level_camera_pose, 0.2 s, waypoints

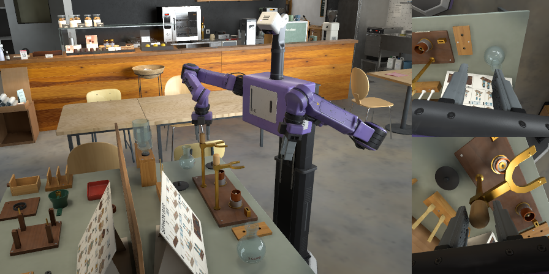R -28 626 1634, 1 100 0, 99 -1 -10, 40. L 278 528 1192, -15 99 -1, 4 0 -100, 40. Base. Camera 917, -1 36 93, 100 2 0
R493657658501600500599499490040 L570632548485599499504500400040 B500500500

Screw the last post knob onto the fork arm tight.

R493657659501600501598499518040
